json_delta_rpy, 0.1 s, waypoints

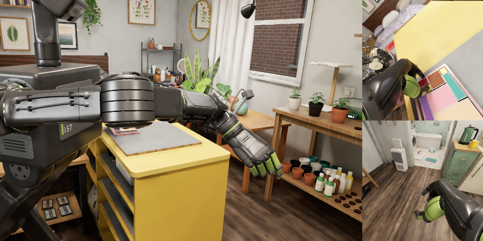R 630 50 188, 41 38 -83, 67 -74 -1, 32, tips 16 14 124, 15 79 125, 6 44 74, -10 40 66, -22 39 59. L -147 735 37, 8 1 -100, 61 -79 4, 14, tips 15 -27 124, 15 -67 125, 6 -45 63, -10 -42 56, -22 -42 51. Base. Camera 560 -669 511, -22 93 -28, 97 25 4

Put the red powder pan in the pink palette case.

{"right": {"position": {"x": -0.2, "y": -0.2, "z": 0.2}, "grip": 0.34, "thumb": {"thumb_x": 0.1, "thumb_y": -0.5, "thumb_z": -0.1}, "index": {"index_x": 0.0, "index_y": -0.4, "index_z": 0.0}, "middle": {"middle_x": 0.0, "middle_y": 0.0, "middle_z": 0.1}, "ring": {"ring_x": 0.0, "ring_y": 0.1, "ring_z": -0.3}, "little": {"little_x": 0.2, "little_y": 0.0, "little_z": -0.2}}, "left": {"position": {"x": 0.0, "y": -0.1, "z": 1.2}, "thumb": {"thumb_x": 0.1, "thumb_y": 0.3, "thumb_z": 0.0}, "index": {"index_x": -0.2, "index_y": -0.4, "index_z": 0.0}, "middle": {"middle_x": 0.0, "middle_y": 0.5, "middle_z": 4.5}, "ring": {"ring_x": 0.0, "ring_y": 1.0, "ring_z": 3.0}, "little": {"little_x": 0.0, "little_y": 1.5, "little_z": 2.5}}, "base": {"forward": 0.0, "left": -0.2, "turn_left": -0.1}}
